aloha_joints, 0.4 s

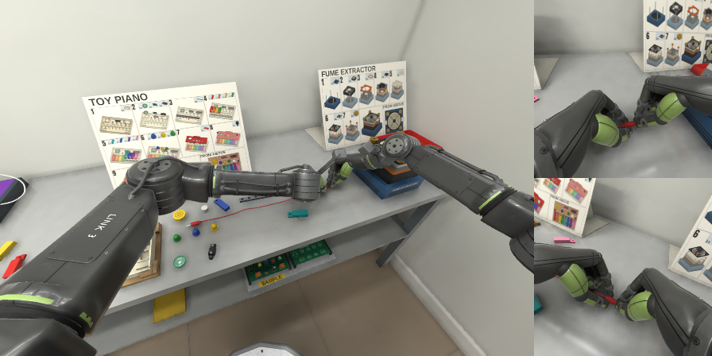R joints 77 40 -79 71 104 -53 -1, 596 -150 15, -21 34 -92, 86 51 -1, 0, tips 15 41 124, 17 49 125, 7 44 69, -10 41 61, -22 40 55. L joints 82 7 -97 85 32 -65 136, 580 -121 14, 26 -59 -77, -89 -45 4, 1, tips 15 -34 124, 16 -56 126, 6 -44 66, -9 -41 59, -21 -40 53. Torso joints 241. Base. Head 6 42. Camera 105 7 466, 74 7 -67, 10 -100 0
[1.433, 0.122, -1.687, 1.486, 0.567, -1.134, 2.370, 0.01, 0.015, -0.034, 0.124, 0.016, -0.056, 0.126, 0.006, -0.044, 0.066, -0.009, -0.041, 0.059, -0.021, -0.040, 0.053, 1.348, 0.705, -1.377, 1.246, 1.811, -0.926, -0.014, 0.00, 0.015, 0.041, 0.124, 0.017, 0.049, 0.125, 0.007, 0.044, 0.069, -0.010, 0.041, 0.061, -0.022, 0.040, 0.055, 0.241, 0.000, 0.000, 0.000, 0.100, 0.733]

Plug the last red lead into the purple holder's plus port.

[1.500, 0.134, -1.648, 1.524, 0.640, -1.180, 2.337, 0.00, 0.016, -0.042, 0.122, 0.017, -0.048, 0.123, 0.006, -0.045, 0.065, -0.010, -0.042, 0.057, -0.021, -0.041, 0.052, 1.488, 0.742, -1.360, 1.290, 1.841, -1.051, 0.059, 0.00, 0.016, 0.049, 0.122, 0.018, 0.043, 0.123, 0.007, 0.044, 0.070, -0.010, 0.041, 0.062, -0.021, 0.039, 0.056, 0.240, 0.000, 0.000, 0.000, 0.100, 0.733]
